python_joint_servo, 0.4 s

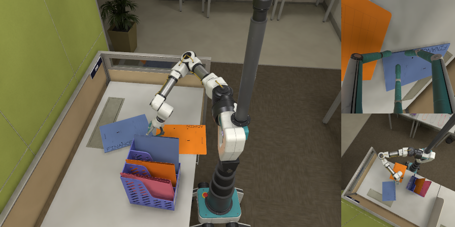R joints 89 72 -110 125 -130 64 -103, 464 -295 74, 42 -7 -90, 89 -18 43, 39, tips 0 -26 199, 23 13 200, -22 13 200. Torso joints 360. Base. Camera 282 764 1452, 2 -67 -74, -100 2 -4
arm.servo_j([1.562, 1.255, -1.921, 2.190, -2.270, 1.110, -1.796])
arm.gripper.move(0.039)
arm.move_thumb(0.000, -0.026, 0.199)
arm.move_index(0.023, 0.013, 0.200)
arm.move_middle(-0.022, 0.013, 0.200)
torso.move(0.360)
base.move(0.000, 0.000, 0.000)

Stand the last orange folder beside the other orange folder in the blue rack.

arm.servo_j([1.459, 1.787, -1.956, 2.301, -2.582, 0.520, -2.057])
arm.gripper.move(0.040)
arm.move_thumb(0.000, -0.027, 0.199)
arm.move_index(0.024, 0.014, 0.199)
arm.move_middle(-0.023, 0.013, 0.200)
base.move(0.000, 0.000, 0.001)
